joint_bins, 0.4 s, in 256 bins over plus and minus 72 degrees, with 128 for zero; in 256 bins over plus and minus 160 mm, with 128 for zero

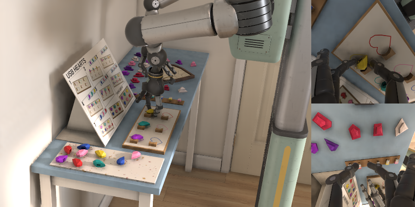R joints 78 60 -102 99 -67 0 -52, 466 -331 893, -6 14 -99, -100 1 7, 19, tips 0 -19 145, 23 103 129, 0 18 146, -23 96 135. L joints 73 -6 -110 82 -68 -16 129, 405 -105 833, 4 -3 -100, -66 75 -5, 31, tips 0 26 145, 23 -86 142, 0 -23 146, -23 -90 139. Torso joints 837. Base. Camera 77 1500 1669, 17 -88 -44, -97 -22 5

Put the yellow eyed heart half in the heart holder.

128 128 128 128 128 128 128 41 128 128 128 128 128 128 128 128 128 128 128 128 129 129 126 133 129 128 117 65 128 128 128 128 120 122 128 128 128 128 121 122 128 128 128 128
